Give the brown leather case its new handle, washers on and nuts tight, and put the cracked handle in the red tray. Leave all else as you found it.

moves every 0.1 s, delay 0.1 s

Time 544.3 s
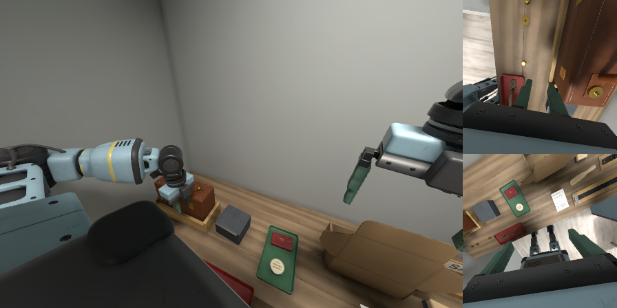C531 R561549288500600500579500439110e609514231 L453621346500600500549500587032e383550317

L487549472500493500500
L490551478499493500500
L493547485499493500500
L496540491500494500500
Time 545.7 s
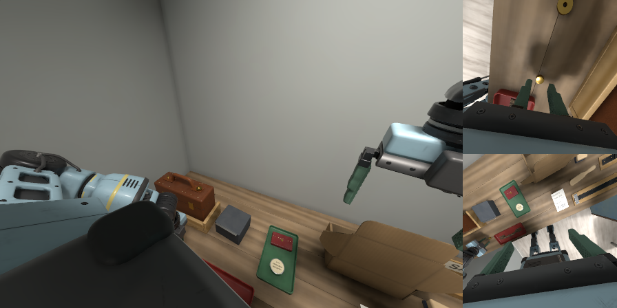C531 R561549288500600500579500439110e609514231 L448655335500600500535500594032e387556321

L500518500
L500514500
L500510499
L500505500
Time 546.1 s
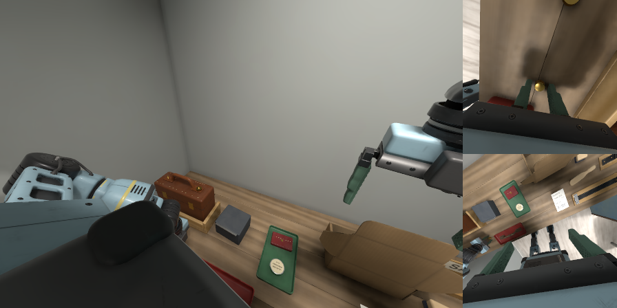C531 R561549288500600500579500439110e609514231 L448661335500600500535500594032e389558323

hold
hold
L500501500500500500468
hold
hold
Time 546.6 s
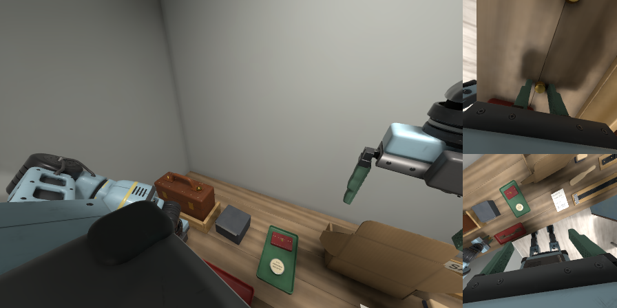C531 R561549288500600500579500439110e609514231 L448662335500600500535500594031e390559323

hold
L500499500
L500488500500499500500
L501475502500497500500
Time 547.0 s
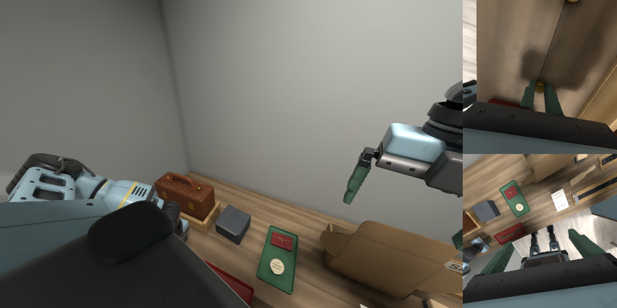C531 R561549288500600500579500439110e609514231 L448662335500600500535500594019e390559323

L503460506500495500500
L504449511500493500500
L506444517500492500500
L508444522499492500500
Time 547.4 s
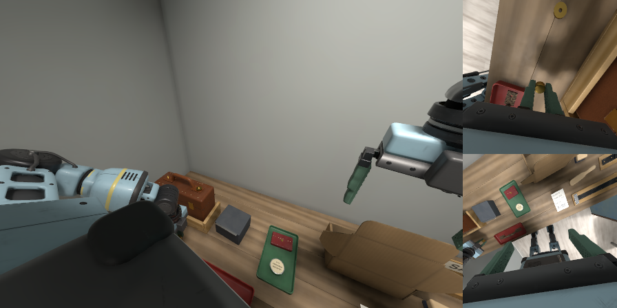C531 R561549288500600500579500439110e609514231 L450640340500600501525499597019e384551318

L510446527499492500500
L511448531500491500500
L513451534500491500500
L514453536500492500500
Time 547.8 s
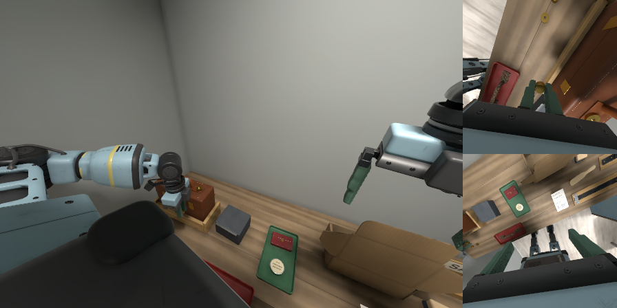C531 R561549288500600500579500439110e609514231 L454617352500600500513500599019e386550319

L514458538500492500500
L514464540500492500500e523502523
L513479537500494501500e523500521
L512492532501495501500
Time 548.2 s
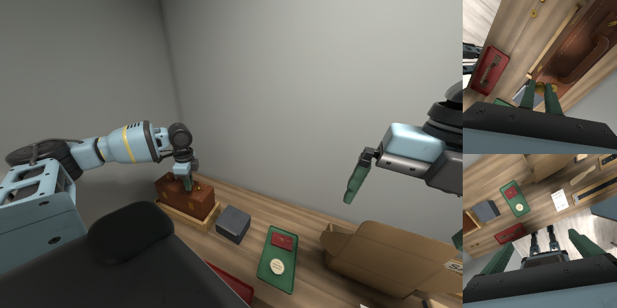C531 R561549288501600500579500439110e609514231 L460602367501600499503501600019e392551326

L507507519501496500500
L503514508501497500500
L500510502
hold
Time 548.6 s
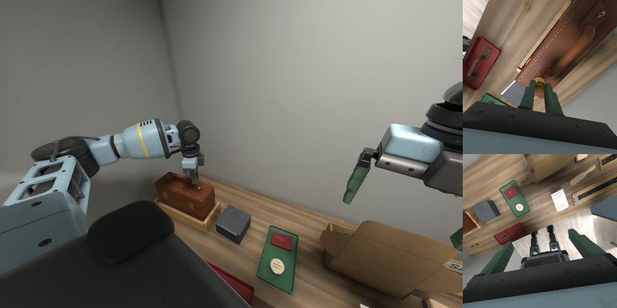C531 R561550289500600500579500439110e610514231 L463605374500600500497500600019e398552331

hold
L500500500
L501501500500499500500
L506506500500496500500
L510510499500493500500
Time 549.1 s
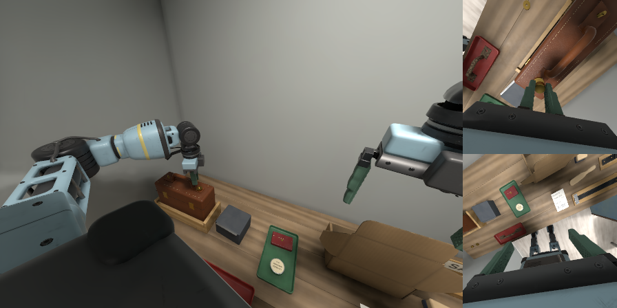C531 R561550289500600500579500439110e609514231 L463606374500600500496500600019e399553332

L508512499500494500500
L503511500500497500500
L500507500
hold
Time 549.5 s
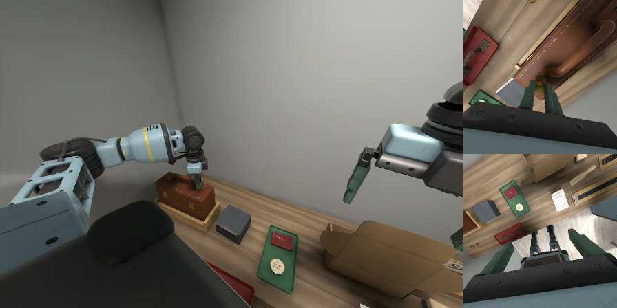C531 R561550289500600500579500439110e609514231 L465610374500600500489500599019e400554333

hold
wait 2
L500501500
L500503500
L500505500
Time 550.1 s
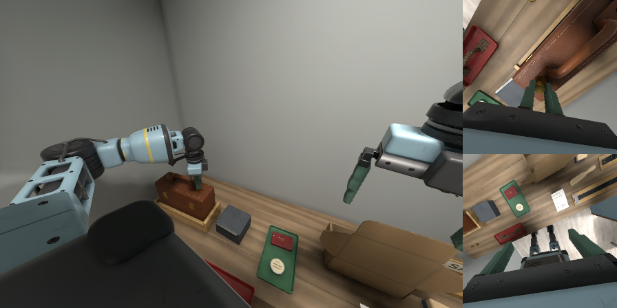C531 R561550289500600500579500439110e609514231 L466611374500600500489500599019e400554333

L500505500
L500505500
L500504500
hold
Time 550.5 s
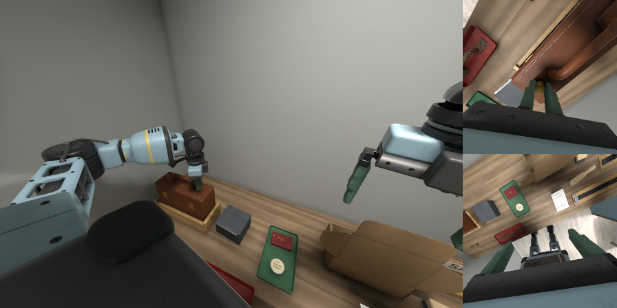C531 R561550289500600500579500439110e609514231 L466613374500600500489500599019e401554333

L500501500
hold
hold
L500501500500508499500
L500501500500519499500
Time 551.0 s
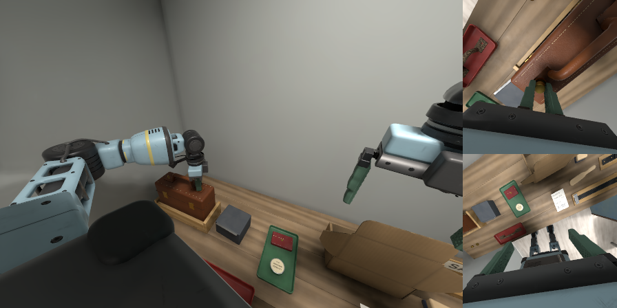C531 R561550289500600500579500439110e609514231 L466613374500600500490500600019e401554333

L500501500500536500500
L500501500500550500500
L500501500500556500500
L500501500500557500500
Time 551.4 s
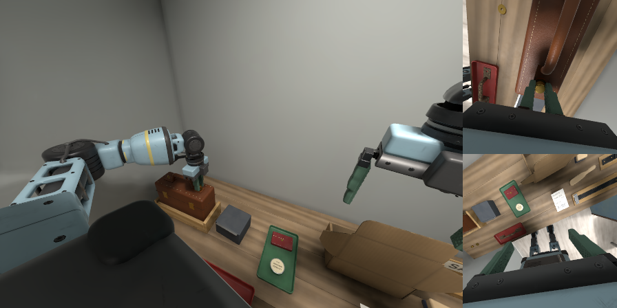C531 R561550289500600500579500439110e610514231 L466613374500600500547500588019e400555333

L500501500500557500500e499497500
L500501500500558500500
L500501501500557500500
L500501501500557499500
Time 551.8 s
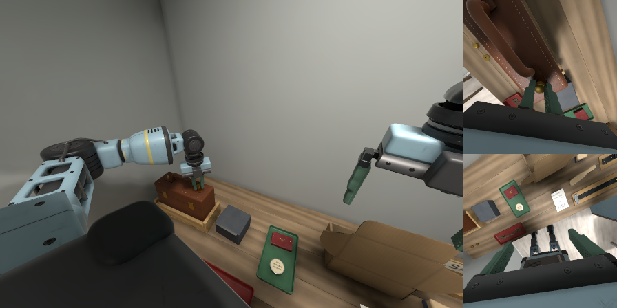C531 R561549288500600500579500439110e609514231 L465613374500600500597500523019e400554333

L500501501501558499500
L500501501501557499500
L500501501500557500500
L500501501500557500500e500497500
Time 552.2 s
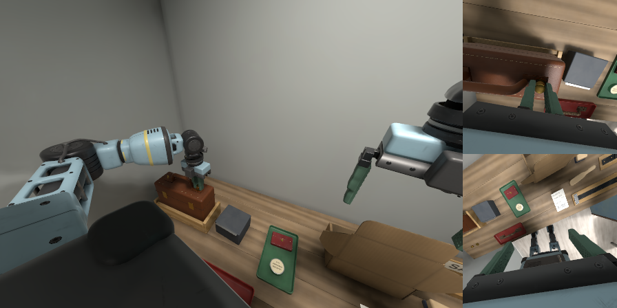C531 R561549288500600500579500439110e609514231 L465613374500600500574500433019e400554333

L500501501500557500500
L500501501500557500500
L500501501500557499500
L500501501500557499500
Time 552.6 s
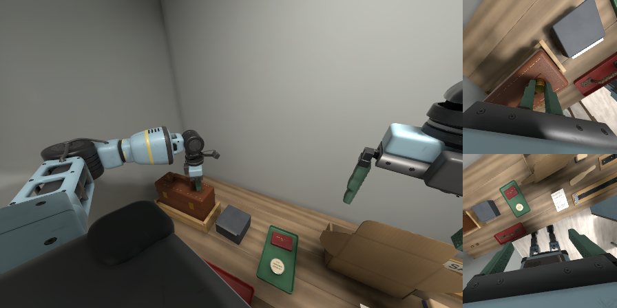C531 R561550288500600500579500439110e609514231 L465613374500600500498500400019e400554333

L500501501501556500500
L500501501501557500500
L500501501500557500500
L500501501500557500500e500497500
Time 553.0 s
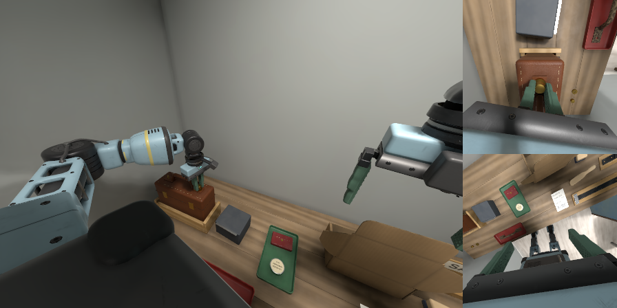C531 R561549288500600500579500439110e609514231 L465613374500600500423500436019e400555333

L500501501501557499500
L500501500500556499500
L500500500500556500500
L500500500500557500500
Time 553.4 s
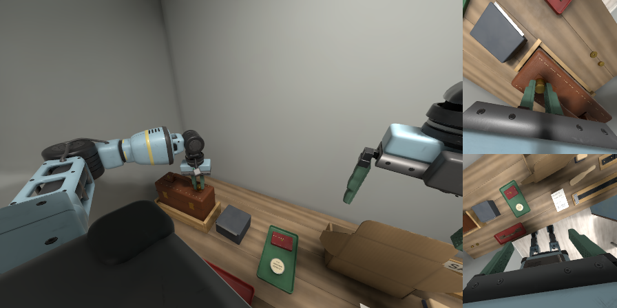C531 R561550289500600500579500439110e609514231 L465614374500600500400500505019e401554333

L500500500500556499500
L500500500500537499500
L500500500500515500500
hold
